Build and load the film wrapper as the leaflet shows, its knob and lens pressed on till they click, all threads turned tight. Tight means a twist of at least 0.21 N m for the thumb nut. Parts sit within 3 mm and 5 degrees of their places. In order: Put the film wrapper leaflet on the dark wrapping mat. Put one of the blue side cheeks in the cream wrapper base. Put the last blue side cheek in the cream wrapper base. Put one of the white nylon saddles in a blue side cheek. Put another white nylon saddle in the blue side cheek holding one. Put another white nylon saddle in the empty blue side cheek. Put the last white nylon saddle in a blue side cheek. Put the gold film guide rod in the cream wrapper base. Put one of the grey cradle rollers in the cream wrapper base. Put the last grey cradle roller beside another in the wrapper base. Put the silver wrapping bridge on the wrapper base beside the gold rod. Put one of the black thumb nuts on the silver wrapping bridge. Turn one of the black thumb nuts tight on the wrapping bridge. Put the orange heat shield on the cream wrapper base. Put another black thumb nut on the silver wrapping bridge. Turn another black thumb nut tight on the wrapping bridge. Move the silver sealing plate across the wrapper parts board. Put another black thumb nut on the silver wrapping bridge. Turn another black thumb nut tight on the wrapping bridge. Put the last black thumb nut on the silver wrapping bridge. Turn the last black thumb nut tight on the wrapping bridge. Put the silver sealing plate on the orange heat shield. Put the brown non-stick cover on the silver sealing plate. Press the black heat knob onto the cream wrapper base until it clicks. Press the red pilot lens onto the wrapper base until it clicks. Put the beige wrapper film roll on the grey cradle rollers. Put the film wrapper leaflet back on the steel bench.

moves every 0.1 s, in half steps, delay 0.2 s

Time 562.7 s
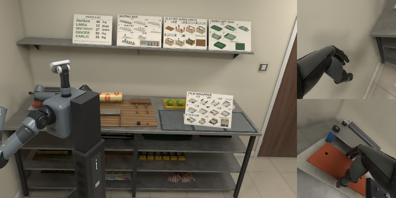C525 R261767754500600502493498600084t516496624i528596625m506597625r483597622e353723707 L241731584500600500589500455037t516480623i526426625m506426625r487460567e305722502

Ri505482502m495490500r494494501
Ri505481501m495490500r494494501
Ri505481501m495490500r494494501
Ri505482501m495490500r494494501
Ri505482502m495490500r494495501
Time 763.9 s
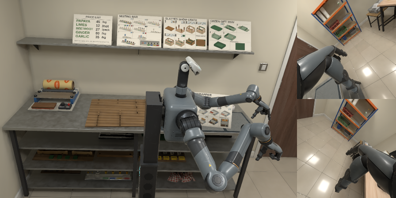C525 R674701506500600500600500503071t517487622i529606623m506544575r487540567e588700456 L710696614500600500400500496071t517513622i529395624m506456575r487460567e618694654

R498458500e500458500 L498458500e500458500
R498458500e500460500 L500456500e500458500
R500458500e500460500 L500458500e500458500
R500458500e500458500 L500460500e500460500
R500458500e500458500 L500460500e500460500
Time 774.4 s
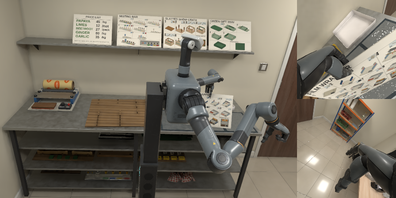C525 R674673506500600500600500503071t517487622i529606623m506544575r487540567e587670456 L652717743497594466492466406003t517467624i524447625m506449625r487448621e578671681

Lt504468485i499514493m500510495r500505498
L500496494m500511494
L500490483503500500500r500506497
L498484473506500500500
L497480466506500500500
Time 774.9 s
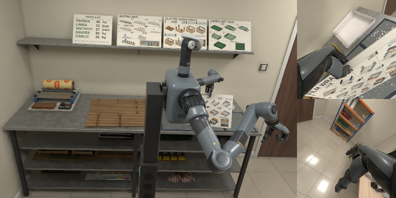C525 R674673506500600500600500503071t517487622i529606623m506544575r487540567e587670456 L652717742497594466492466406000t517462623i524449623m506449625r487448621e578671681

L497478463506498500500
L497478463506500500500
L498478462506500500500
L496480460504500501500
L497476463504500501500
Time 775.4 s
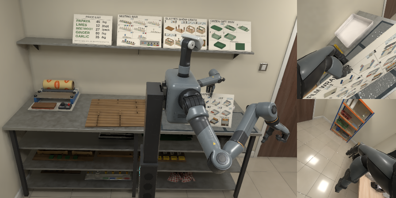C525 R674673506500600500600500503071t517487622i529606623m506544575r487540567e587670456 L651712733498596472491472404000t517462623i524449623m506449624r487449620e572676679

L498470465503500500500i499515493r500503499
L498464473503500500500
L498458487
L500458497e503486511
L501466499
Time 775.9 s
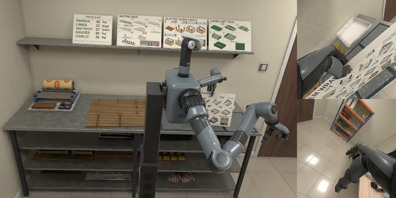C525 R674673506500600500600500503071t517487622i529606623m506544575r487540567e587670456 L650705725498597476492476403000t517462623i524448624m506450624r487451620e568679678

L500478500
hold
L499496499
hold
hold
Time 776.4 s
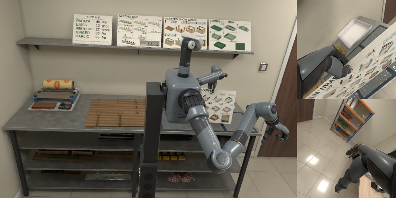C525 R674673506500600500600500503071t517487622i529606623m506544575r487540567e587670456 L650699725498597476492476403000t517462623i524448624m506450624r487451620e569676680

hold
L500480500
L499464499500502500500
L494450492500508500500
L488448483500514500500
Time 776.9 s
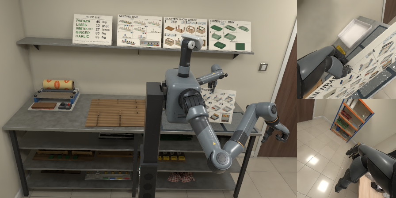C525 R674673506500600500600500503071t517487622i529606623m506544575r487540567e587670456 L650696724498597476491476403000t517462623i524448624m506450624r487451620e569676680

L483458478499522499500
L480474475499526499500
L477488472499528499500
L477492472497528497500
L478496471497530497500
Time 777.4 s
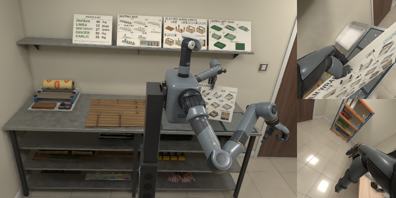C525 R674673506500600500600500503071t517487622i529606623m506544575r487540567e587670456 L646687719495597476474476407000t517462623i524448624m506450624r487451620e566675681

L478498471499530499500
L478500471499530499500
L477498469497530497500e463506495
L477498469497530497500
L475498471499530499500
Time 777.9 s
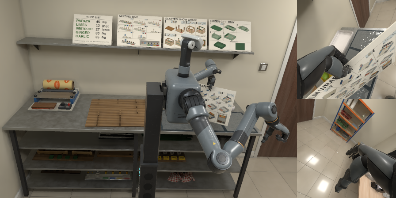C525 R674673506500600500600500503071t517487622i529606623m506544575r487540567e587670456 L640687712490597478449476418000t517462623i524448624m506450624r487451620e557678679

L478500473499528499500
L481498476499524499500
L486498480499518499500
L490498487499512499500
hold
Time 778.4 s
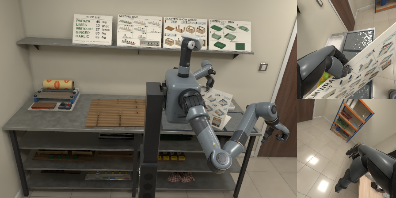C525 R674673506500600500600500503071t517487622i529606623m506544575r487540567e587670456 L634687705487597480429477434000t517462623i524448624m506450624r487451620e549680677

Li499516492
hold
hold
hold
B497500500
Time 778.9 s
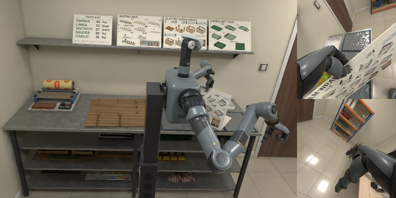C525 R674673506500600500600500503071t517487622i529606623m506544575r487540567e587670456 L633687704486597480426476436000t517462623i524448624m506450624r487451620e547681676

B490500500
B482500500
B475500500
B469500499
B463500499
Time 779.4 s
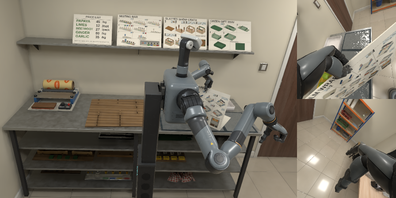C525 R670673506500600500600500503071t517487622i529606623m506544575r487540567e583670456 L629687703486597480427476436000t517462623i524448624m506450624r487451620e543681676

B456500499
B450500499
B446500499
B442500499
B437500499
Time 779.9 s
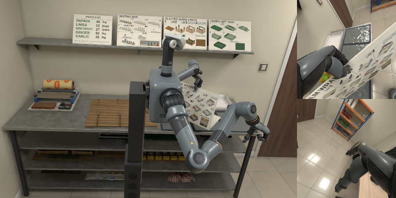C525 R646673504500600500600500503071t517487622i529606623m506544575r487540567e562670455 L606687702486597480426476437000t517462623i524448624m506450624r487451620e522681675

Lt505470486r500501500 B433500499
B431500499
B430500499
B428500499
B427500499
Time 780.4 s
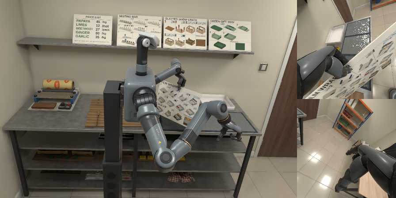C525 R610673503500600500600500503071t517487622i529606623m506544575r487540567e527670454 L570687701486597480426476437000t517462623i524448624m506450624r487451620e488681674

B428500499
L499498499 B429500498
B431500498
B433500499
B436500499
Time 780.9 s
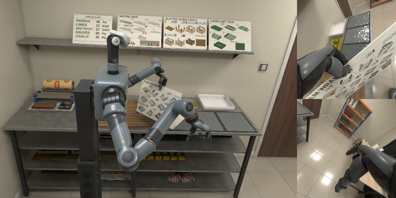C525 R570672501500600500600500502071t517487622i529606623m506544575r487540567e487670452 L531687699486597480426477437000t517462623i524448624m506450624r487451620e449681673

B440500499
B445500499
B449500499
B455500499
B461500499
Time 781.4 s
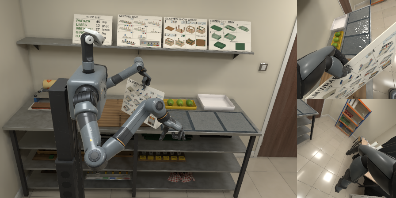C525 R537672500500600500600500502071t517487622i529606623m506544575r487540567e453670451 L499687698486597480426477437000t517462623i524448624m506450624r487451620e415681672

B468500500
B475500500
B481500500
B488500500
hold
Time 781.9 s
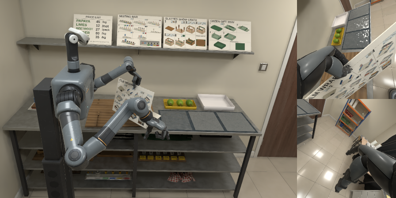C525 R519672499500600500600500502071t517487622i529606623m506544575r487540567e433670450 L481687697486597480425477438000t517462623i524448624m506450624r487451620e396681671

B499500505
B500500512
B500500522
L496498502 B500500532
R497498503 B500500540
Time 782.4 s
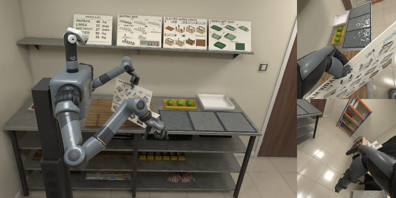C525 R519673501500600500600500504071t517487622i529606623m506544575r487540567e431670451 L477687699486597480427476436000t517462623i524448624m506450624r487451620e391681671

L494498503 B500500547
R500500503 B500500553
L500498500 B500500560
R500500500 Lt503471486i499516491r500502499 B501500566
B500500571
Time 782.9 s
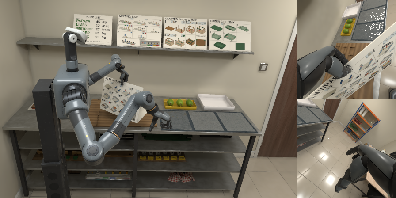C525 R527673525500600500598500521071t517487622i529606623m506544575r487540567e448670459 L452687712490597478439476425000t517462623i524448624m506450624r487451620e374681671

B500500575
L496498500 B500500578
R498498501 B500500581
B500500583
B500500584
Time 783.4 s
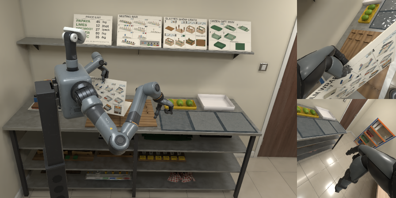C525 R532673565500600500589500547071t517487622i529606623m506544575r487540567e473670479 L408687725497597476462476411000t517462623i524448623m506450624r487451620e346681664

B500500583
B500500582
B500500580
B500500577
B500500571
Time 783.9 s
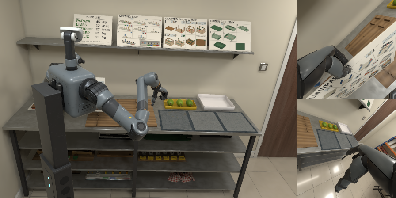C525 R524673610500600500570500571071t517487622i529606623m506544575r487540567e494670510 L357687724504597476491476403000t517462623i524448623m506450624r487451620e317681647

B500500566
R502500496 B500500561
B500500554
B500500547
L502496500 B500500539
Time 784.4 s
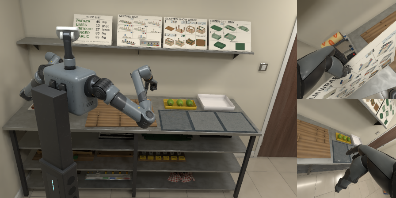C525 R507673643500600500550500587071t517487622i529606623m506544575r487540567e504670541 L317687712510597478515476404000t517462623i524448623m506450624r487451620e297681625

B500500531
R503500497 L504498499 B500500522
L504498499 B500500514
R503500497 B500500506
hold
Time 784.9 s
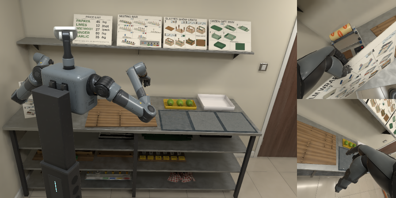C525 R497673657500600500539500592071t517487622i529606623m506544575r487540567e506670557 L300687702513597479527476407000t517462623i524448623m506450624r487451620e289681613

hold
L502498501
hold
hold
R501500498
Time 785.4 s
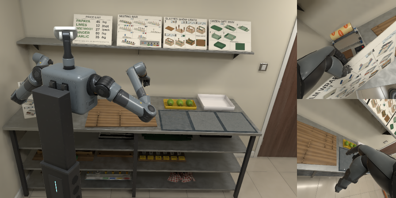C525 R496673658500600500538500592071t517487622i529606623m506544575r487540567e506670558 L299687702513597479528476407000t517462623i524448623m506450624r487451620e289681612

hold
hold
hold
L484502498500506500500
L465508498500512500500
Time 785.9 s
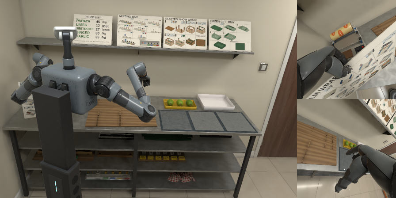C525 R496673658500600500538500592071t517487622i529606623m506544575r487540567e506670558 L299687702513597479528476407000t517462623i524448623m506450624r487451620e289681612

L444514497500520500500
L429518498499526502500
L418522496499528502500
L418524496499530502500
L427528497501526503500
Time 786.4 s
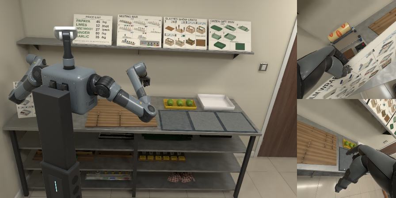C525 R497673657500600500538500592071t517487622i529606623m506544575r487540567e506670558 L286691702508597477512476404000t517462623i524448623m506450624r487451620e287679609

L439534497501520503500
L463538497500514500500
L484540498500508500500
L496538499
L500534500
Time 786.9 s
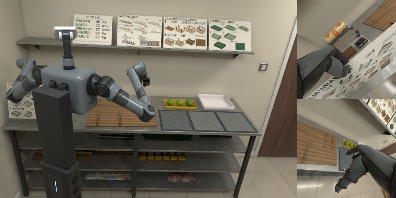C525 R496673658500600500538500592071t517487622i529606623m506544575r487540567e506670558 L270700701503597476493476403000t517462623i524448623m506450624r487451620e284676608

L499534502
L501532504
L500522517498500499500
L497514531496500499500
L499510540494500500500
